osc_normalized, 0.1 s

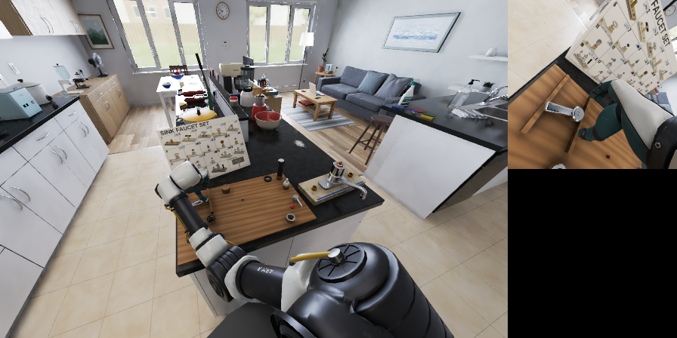R 593 -238 77, -8 -19 -98, 93 -37 0, 69, tips 15 5 125, 24 88 125, 6 89 125, -10 40 66, -22 39 59. Base. Head -42 38. Camera 59 -60 624, 58 -52 -63, -67 -74 0

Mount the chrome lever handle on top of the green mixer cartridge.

[0.001, -0.002, -0.061, 0.000, 0.000, 0.000, -0.33, -0.001, 0.024, 0.000, 0.000, -0.037, 0.000, 0.000, -0.031, 0.000, 0.000, 0.000, 0.000, 0.000, 0.000, 0.000, 0.000, 0.000, 0.000, 0.000, 0.000]
